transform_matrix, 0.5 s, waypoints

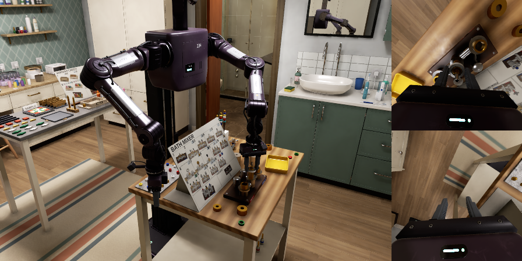R 325 -470 112, 0 0 -100, -66 75 0, 45. L 498 -39 114, 0 0 -100, -63 -78 0, 39. Base. Camera 1047 -1119 814, -58 71 -40, 78 63 -1
right matrix: -0.752 -0.659 0.002 0.325 -0.659 0.752 0.000 -0.470 -0.001 -0.001 -1.000 0.112; gripper: 0.045
left matrix: 0.781 -0.625 0.000 0.498 -0.625 -0.781 0.002 -0.039 -0.001 -0.002 -1.000 0.114; gripper: 0.039
base: 0.000 0.000 0.000

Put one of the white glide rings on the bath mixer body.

left matrix: 0.780 -0.625 0.000 0.498 -0.625 -0.780 0.002 -0.039 -0.001 -0.002 -1.000 0.101; gripper: 0.035
